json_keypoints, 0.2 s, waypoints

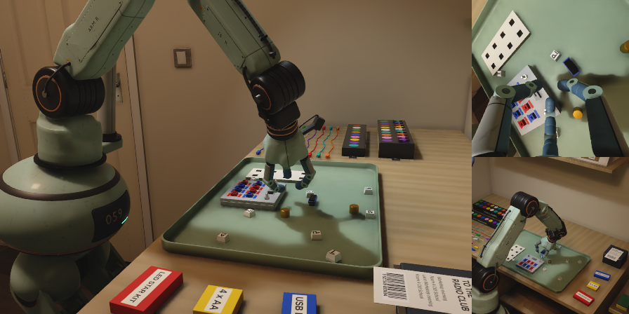R 478 54 59, -2 50 -87, 32 -82 -48, 29, tips 0 -23 147, 19 11 146, -19 11 146. Base. Camera 644 -768 352, -32 91 -27, 95 32 -4
{"arm": {"points": [480.3, -6.1, 163.2, 470.4, 73.5, 70.7, 486.0, 33.5, 47.5], "thumb": [0.0, -22.9, 146.5], "index": [19.2, 10.9, 146.5], "middle": [-19.1, 11.1, 146.1]}, "base": [0.0, 0.0, 0.000]}

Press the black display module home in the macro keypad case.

{"arm": {"points": [516.7, -14.1, 142.9, 513.9, 79.2, 63.5, 518.1, 39.9, 32.9], "thumb": [0.0, -22.4, 146.7], "index": [19.2, 10.9, 146.8], "middle": [-19.1, 11.1, 146.4]}, "base": [-0.1, 0.2, 0.000]}
